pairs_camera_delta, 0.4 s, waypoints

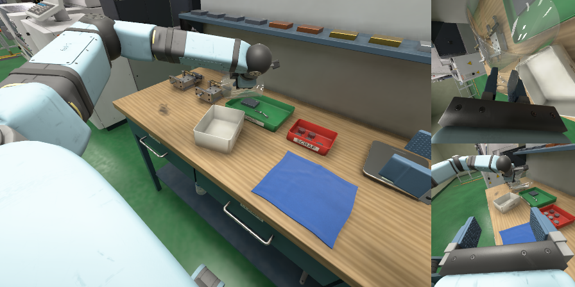R 302 17 280, -56 -52 65, 83 -36 42, 94. L 82 -233 653, -17 -5 98, 7 100 7, 22. Camera 1385, 0 -73 -69

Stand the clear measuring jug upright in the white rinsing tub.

R: position x=+0 y=+0 z=+0 | L: position x=-25 y=+12 z=-22 rotation rx=-2.5 ry=+7.7 rz=-15.6 grip=-22
